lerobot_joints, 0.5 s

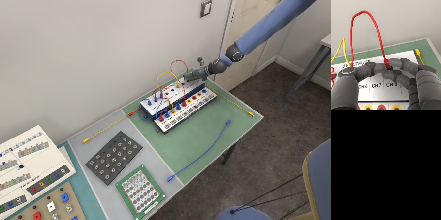R joints 69 94 -118 111 2 -38 -137, 559 -780 111, 63 -35 -70, -70 -65 -30, 0, tips 0 -12 160, 15 16 162, -15 1 157. Torso joints 886. Base. Camera 494 119 921, 15 -60 -79, -98 -20 -4
{"j1.pos": 68.8, "j2.pos": 94.4, "j3.pos": -117.9, "j4.pos": 110.9, "j5.pos": 2.2, "j6.pos": -37.7, "j7.pos": -137.3, "grip.pos": 0, "thumb_x.pos": 0.0, "thumb_y.pos": -11.6, "thumb_z.pos": 160.2, "index_x.pos": 15.2, "index_y.pos": 15.8, "index_z.pos": 162.1, "middle_x.pos": -15.2, "middle_y.pos": 1.2, "middle_z.pos": 156.5, "t1.pos": 885.5, "forward.pos": 0.0, "left.pos": 0.0, "turn_left.pos": 0.0}

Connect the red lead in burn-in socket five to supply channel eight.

{"j1.pos": 68.2, "j2.pos": 93.4, "j3.pos": -118.2, "j4.pos": 109.7, "j5.pos": 3.1, "j6.pos": -37.6, "j7.pos": -137.1, "grip.pos": 0, "thumb_x.pos": 0.0, "thumb_y.pos": -1.5, "thumb_z.pos": 153.2, "index_x.pos": 15.2, "index_y.pos": -0.9, "index_z.pos": 153.0, "middle_x.pos": -15.2, "middle_y.pos": 0.1, "middle_z.pos": 155.5, "t1.pos": 885.5, "forward.pos": -0.1, "left.pos": 0.0, "turn_left.pos": 0.0}
